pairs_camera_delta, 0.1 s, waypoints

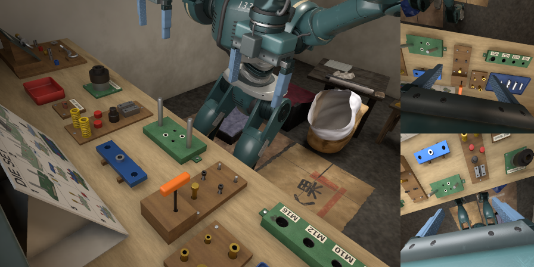R -127 -292 788, -7 79 61, -62 -51 59, 110. L 110 -94 590, -7 79 61, 62 51 -59, 110. Base. Camera 573, 7 -79 -61

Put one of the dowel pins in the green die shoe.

R: position x=+0 y=+0 z=+0 | L: position x=+0 y=+0 z=+0 | base forward=+44 left=+59 turn_left=+2.3
